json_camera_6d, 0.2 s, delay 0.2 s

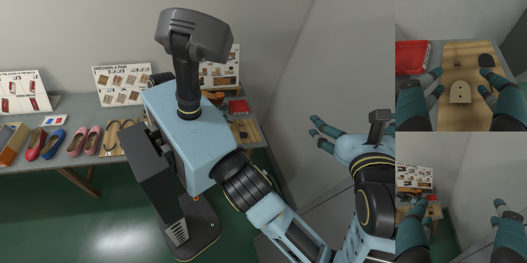R 332 -11 390, 39 -50 77, 90 1 -44, 112, tips 19 -66 131, 19 66 131, -19 66 131, -19 -66 131. L 209 -83 1205, 77 37 51, 4 78 -62, 63, tips 19 40 131, 19 -40 131, -19 -40 131, -19 40 131. Base. Camera 975, 0 -62 -78
{"right": {"position": [0.332, -0.011, 0.390], "rotation": [-0.212, -0.866, -0.453, 0.896, 0.014, -0.444], "gripper": 0.112, "thumb": [0.019, -0.066, 0.131], "index": [0.019, 0.066, 0.131], "middle": [-0.019, 0.066, 0.131], "ring": [-0.019, -0.066, 0.131]}, "left": {"position": [0.209, -0.083, 1.205], "rotation": [0.631, -0.501, -0.593, 0.037, 0.783, -0.621], "gripper": 0.063, "thumb": [0.019, 0.040, 0.131], "index": [0.019, -0.040, 0.131], "middle": [-0.019, -0.040, 0.131], "ring": [-0.019, 0.040, 0.131]}, "base": [0.000, 0.000, 0.000]}

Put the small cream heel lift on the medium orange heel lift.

{"right": {"position": [0.332, -0.011, 0.390], "rotation": [-0.213, -0.866, -0.453, 0.895, 0.013, -0.445], "gripper": 0.112, "thumb": [0.019, -0.066, 0.131], "index": [0.019, 0.066, 0.131], "middle": [-0.019, 0.066, 0.131], "ring": [-0.019, -0.066, 0.131]}, "left": {"position": [0.208, -0.074, 1.215], "rotation": [0.633, -0.500, -0.591, 0.038, 0.783, -0.621], "gripper": 0.064, "thumb": [0.019, 0.040, 0.131], "index": [0.019, -0.040, 0.131], "middle": [-0.019, -0.040, 0.131], "ring": [-0.019, 0.040, 0.131]}, "base": [0.000, 0.000, 0.000]}
